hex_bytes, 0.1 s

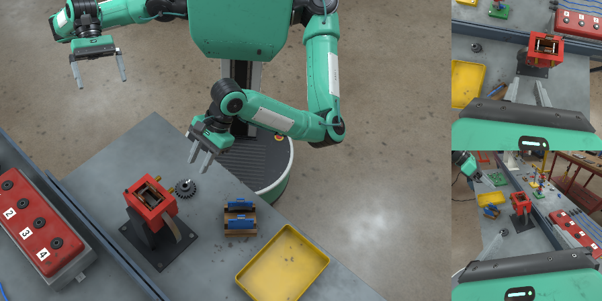R -350 853 821, 27 53 -80, -87 -22 -44, 110. L -77 925 590, -39 84 -38, -70 0 71, 34. Base. Camera 1228, 0 83 56, 100 0 0

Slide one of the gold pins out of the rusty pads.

80080080080080080000087D83F8B78157947E4B08800800800
